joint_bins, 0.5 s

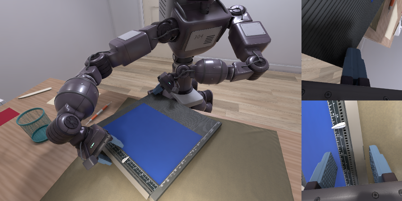R joints 36 81 -7 60 116 -90 -37, 627 -630 43, 17 58 -79, 37 -79 -50, 56. L joints 93 2 -81 100 44 -41 103, 341 -354 21, -15 -81 -56, -33 -50 80, 0. Torso joints 141. Camera 950 -585 491, -74 24 -63, 36 93 -7

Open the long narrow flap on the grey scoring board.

115 139 137 147 125 142 134 153 128 128 128 128 128 128 128 0 128
